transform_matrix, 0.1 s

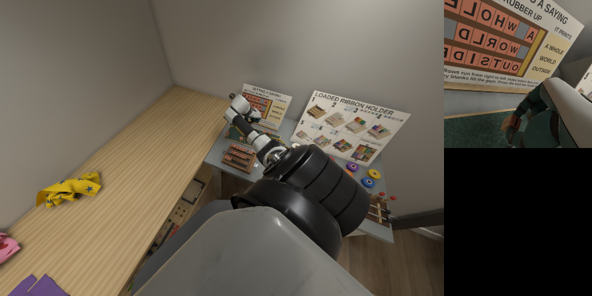R 378 -622 82, 0 -1 -100, -26 -97 1, 6, tips 15 31 124, 15 61 125, 7 44 64, -10 41 57, -21 41 52. Base. Head -44 55. Camera 43 -56 737, 40 -39 -82, -70 -71 0
matrix: 0.967 -0.256 0.000 0.378 -0.256 -0.966 -0.011 -0.622 0.003 0.011 -1.000 0.082; gripper: 0.006; thumb: 0.015 0.031 0.124; index: 0.015 0.061 0.125; middle: 0.007 0.044 0.064; ring: -0.010 0.041 0.057; little: -0.021 0.041 0.052
base: 0.000 0.000 0.000
head: -0.775 0.966

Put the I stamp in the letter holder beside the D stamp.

matrix: 0.989 -0.145 -0.006 0.360 -0.145 -0.989 -0.004 -0.578 -0.005 0.005 -1.000 0.087; gripper: 0.000; thumb: 0.017 0.047 0.119; index: 0.019 0.046 0.120; middle: 0.007 0.045 0.062; ring: -0.011 0.042 0.056; little: -0.021 0.042 0.051
head: -0.772 0.965
